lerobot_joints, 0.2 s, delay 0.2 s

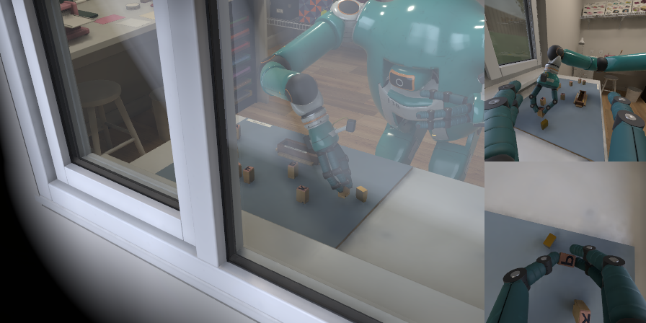R joints 101 35 -47 72 86 -79 37, 616 52 825, 3 53 -85, 96 23 18, 17, tips 0 -17 145, 12 15 145, -12 19 147. L joints 38 62 14 121 -57 50 -133, 481 168 989, 33 -94 -7, -95 -32 -2, 126, tips 0 75 145, 12 -74 147, -12 -74 147. Torso joints 330. Camera 1596 551 1521, -67 -55 -50, -61 79 -5
{"right_j1.pos": 101.1, "right_j2.pos": 34.6, "right_j3.pos": -46.9, "right_j4.pos": 72.1, "right_j5.pos": 86.2, "right_j6.pos": -78.5, "right_j7.pos": 36.9, "right_grip.pos": 13, "right_thumb_x.pos": 0.0, "right_thumb_y.pos": -16.9, "right_thumb_z.pos": 144.9, "right_index_x.pos": 11.5, "right_index_y.pos": 14.8, "right_index_z.pos": 145.4, "right_middle_x.pos": -11.5, "right_middle_y.pos": 19.0, "right_middle_z.pos": 146.6, "left_j1.pos": 37.7, "left_j2.pos": 61.8, "left_j3.pos": 14.3, "left_j4.pos": 121.5, "left_j5.pos": -57.4, "left_j6.pos": 50.0, "left_j7.pos": -133.0, "left_grip.pos": 100, "left_thumb_x.pos": 0.0, "left_thumb_y.pos": 75.2, "left_thumb_z.pos": 145.4, "left_index_x.pos": 11.5, "left_index_y.pos": -74.1, "left_index_z.pos": 146.5, "left_middle_x.pos": -11.5, "left_middle_y.pos": -74.1, "left_middle_z.pos": 146.5, "t1.pos": 330.5}

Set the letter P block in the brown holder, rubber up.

{"right_j1.pos": 102.7, "right_j2.pos": 34.9, "right_j3.pos": -46.2, "right_j4.pos": 72.1, "right_j5.pos": 87.0, "right_j6.pos": -80.2, "right_j7.pos": 37.7, "right_grip.pos": 0, "right_thumb_x.pos": 0.0, "right_thumb_y.pos": -9.7, "right_thumb_z.pos": 142.6, "right_index_x.pos": 11.5, "right_index_y.pos": 12.0, "right_index_z.pos": 144.9, "right_middle_x.pos": -11.5, "right_middle_y.pos": 10.9, "right_middle_z.pos": 144.2, "left_j1.pos": 37.7, "left_j2.pos": 61.8, "left_j3.pos": 14.3, "left_j4.pos": 121.5, "left_j5.pos": -57.4, "left_j6.pos": 50.0, "left_j7.pos": -133.0, "left_grip.pos": 100, "left_thumb_x.pos": 0.0, "left_thumb_y.pos": 75.2, "left_thumb_z.pos": 145.4, "left_index_x.pos": 11.5, "left_index_y.pos": -74.1, "left_index_z.pos": 146.5, "left_middle_x.pos": -11.5, "left_middle_y.pos": -74.1, "left_middle_z.pos": 146.5, "t1.pos": 330.5}
